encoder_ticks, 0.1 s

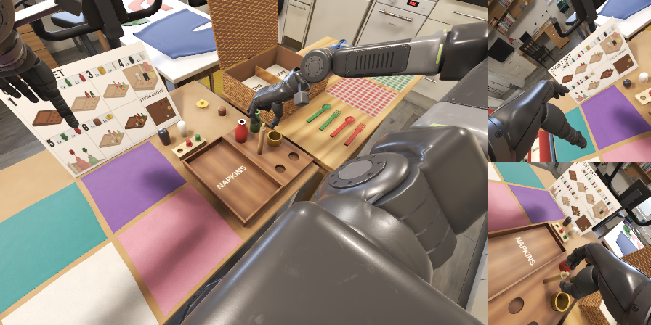R joints 39 109 -57 116 112 -32 -26, 343 -451 171, 0 0 -100, 90 43 0, 31, tips 15 24 124, 24 70 125, 6 70 125, -10 40 66, -22 39 60. L joints 87 1 -57 83 41 -108 61, 532 -53 344, -1 0 -100, -100 0 1, 96, tips 15 12 123, 21 -106 124, 4 -106 125, -13 -107 122, -28 -104 102. Torso joints 289. Base. Head -46 52. Camera 65 -58 610, 40 -44 -80, -72 -70 3
2494,3286,1398,3368,3324,1687,1753,31,15,24,124,24,70,125,6,70,125,-10,40,66,-22,39,60,3037,2063,1396,2993,2518,824,2739,96,15,12,123,21,-106,124,4,-106,125,-13,-107,122,-28,-104,102,289,0,0,2048,1526,2634

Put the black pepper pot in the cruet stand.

2499,3291,1442,3370,3324,1645,1782,58,15,9,124,24,84,125,6,84,125,-10,40,66,-21,39,60,3036,2063,1396,2992,2518,824,2739,96,15,12,123,21,-106,124,4,-106,125,-13,-107,122,-28,-104,102,289,0,0,2048,1526,2634
